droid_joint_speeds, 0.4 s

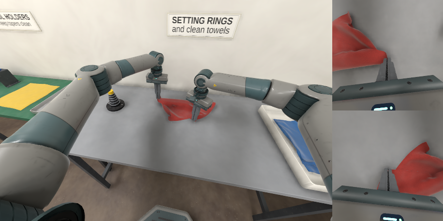R joints 89 21 -94 90 -91 86 -75, 639 -62 838, 0 0 -100, 58 81 0, 2. L joints 89 21 -91 56 90 -89 36, 782 194 859, 0 0 -100, -2 100 0, 3. Torso joints 619. Base. Camera 139 16 1350, 72 14 -68, 18 -98 0

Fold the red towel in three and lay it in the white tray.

[0.26, 0.06, 0.14, 0.06, 0.21, 0.22, -0.16, 1.00, 0.27, 0.09, 0.03, 0.23, 0.13, -0.22, 0.27, 0.97, 0.000, 0.000, 0.000, 0.000]
